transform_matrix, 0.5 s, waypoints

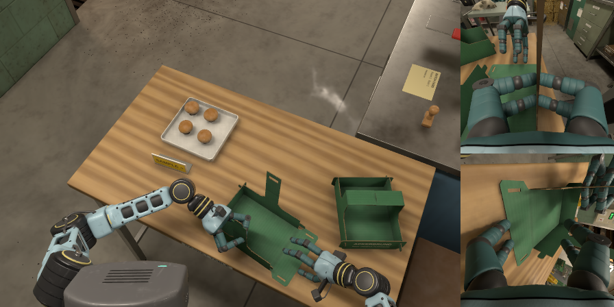R 427 -146 52, 13 81 -57, 9 57 82, 80, tips 19 -48 131, 19 48 131, -19 48 131, -19 -48 131. L 383 -8 94, -13 -92 -37, -99 15 -3, 0, tips 19 6 107, 19 -5 107, -19 -6 107, -19 6 107. Base. Camera 40 -179 1159, 46 27 -85, 47 -88 -3
right matrix: -0.988 0.088 0.129 0.427 0.156 0.566 0.809 -0.146 -0.001 0.819 -0.573 0.052; gripper: 0.080; thumb: 0.019 -0.048 0.131; index: 0.019 0.048 0.131; middle: -0.019 0.048 0.131; ring: -0.019 -0.048 0.131
left matrix: -0.079 -0.989 -0.128 0.383 -0.362 0.148 -0.920 -0.008 0.929 -0.027 -0.370 0.094; gripper: 0.000; thumb: 0.019 0.006 0.107; index: 0.019 -0.005 0.107; middle: -0.019 -0.006 0.107; ring: -0.019 0.006 0.107
base: 0.000 0.000 0.000

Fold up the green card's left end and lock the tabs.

right matrix: -0.989 0.081 0.120 0.429 0.145 0.569 0.810 -0.133 -0.003 0.818 -0.575 0.064; gripper: 0.079
left matrix: -0.070 -0.989 -0.130 0.385 -0.364 0.146 -0.920 -0.007 0.929 -0.017 -0.370 0.092; thumb: 0.019 -0.004 0.098; index: 0.019 0.009 0.093; middle: -0.019 0.010 0.093; ring: -0.019 -0.009 0.093
